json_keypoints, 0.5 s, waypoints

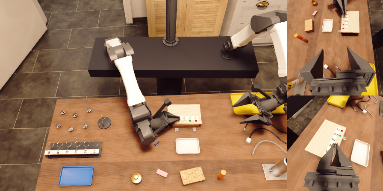R 443 32 67, -27 73 -62, 93 36 2, 9. L 455 270 144, 17 -69 -71, -98 -20 -4, 75. Camera 937 -18 1008, -54 -10 -83, -6 100 -7
{"right": {"points": [475.8, -56.1, 141.8, 430.1, 26.8, 66.8, 456.8, 37.1, 67.2]}, "left": {"points": [434.7, 352.1, 228.9, 408.6, 260.3, 142.1, 501.6, 279.0, 146.4]}}

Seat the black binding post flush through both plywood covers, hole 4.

{"right": {"points": [477.5, -55.5, 141.5, 436.0, 28.9, 66.3, 454.9, 35.6, 66.0]}, "left": {"points": [434.6, 352.1, 228.6, 408.4, 260.3, 141.8, 501.3, 278.8, 146.0]}}
